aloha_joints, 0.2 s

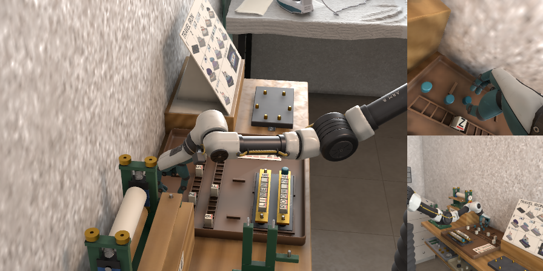R joints 48 17 50 -2 -64 23, 651 -448 906, 0 0 -100, 85 -53 0, 28, tips 15 25 124, 24 68 125, 6 69 125, -10 40 66, -22 39 60. Torso joints 374. Base. Camera 1065 734 1874, -33 -77 -54, -92 40 -1
[0.844, 0.301, 0.877, -0.039, -1.111, 0.399, 0.29, 0.015, 0.025, 0.124, 0.024, 0.068, 0.125, 0.006, 0.069, 0.125, -0.010, 0.040, 0.066, -0.022, 0.039, 0.060, 0.374, 0.000, 0.000, 0.000]

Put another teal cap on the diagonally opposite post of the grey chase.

[0.840, 0.302, 0.883, -0.037, -1.114, 0.399, 0.29, 0.015, 0.025, 0.124, 0.024, 0.069, 0.125, 0.006, 0.069, 0.125, -0.010, 0.041, 0.066, -0.021, 0.039, 0.060, 0.374, 0.000, 0.000, 0.000]
